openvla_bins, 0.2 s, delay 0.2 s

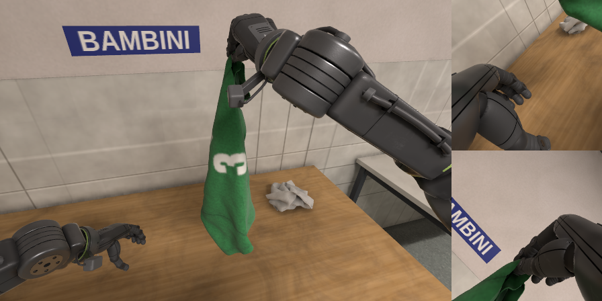R 16 -172 393, -23 -2 97, -29 -95 -9, 0, tips 14 37 105, 19 45 106, 3 38 106, -11 38 102, -23 40 92. L -222 246 523, 27 81 52, -25 58 -77, 52, tips 12 -7 105, 18 -71 105, 3 -72 105, -11 -72 102, -23 -74 92. Base. Head -3 30. Camera 1510, 0 -86 -50

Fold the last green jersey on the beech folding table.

128 128 128 128 128 128 0 128 128 128 128 128 128 128 128 128 128 128 128 128 128 128 133 126 127 131 131 107 168 128 128 128 128 127 128 128 127 128 128 128 128 128 128 128 128 128 128 128 128
